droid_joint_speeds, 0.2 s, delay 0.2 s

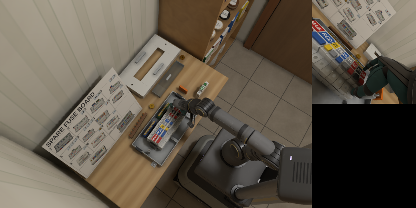R joints 30 -27 29 130 19 37 -10, 403 40 73, 1 -1 -100, 100 -1 1, 37, tips 12 5 105, 13 73 106, 6 36 56. Torso joints 365. Base. Camera 249 482 1290, 19 -31 -93, -81 -58 3

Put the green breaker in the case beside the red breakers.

[0.16, -0.07, 0.08, -0.16, 0.09, 0.21, -0.07, 0.52, 0.000, 0.000, 0.000, 0.000, 0.000, 0.000, 0.000, 0.001, 0.005, 0.000, 0.000, 0.000, 0.00]
